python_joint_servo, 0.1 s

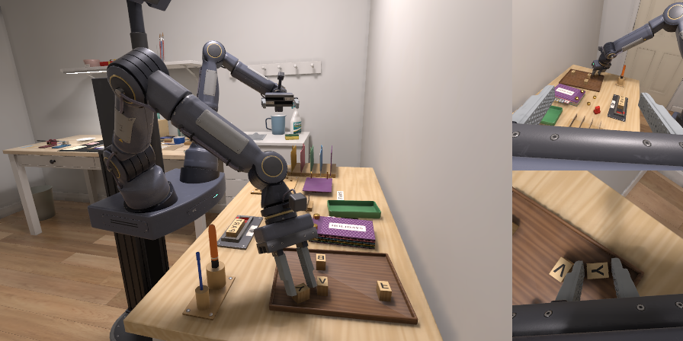R joints 18 43 11 87 106 -40 80, 610 -370 815, 39 -33 -86, -64 -77 0, 35. L joints 37 1 3 111 61 88 60, 387 227 1102, 37 -92 -16, -93 -38 4, 110. Torso joints 437. Base. Camera 719 -820 1172, -37 88 -28, 93 38 -4
right.servo_j([0.311, 0.746, 0.199, 1.520, 1.844, -0.696, 1.391])
right.gripper.move(0.035)
left.servo_j([0.639, 0.015, 0.046, 1.943, 1.062, 1.532, 1.048])
left.gripper.move(0.110)
torso.move(0.437)
base.move(0.000, 0.000, 0.000)

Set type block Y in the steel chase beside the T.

right.servo_j([0.310, 0.755, 0.194, 1.517, 1.837, -0.689, 1.399])
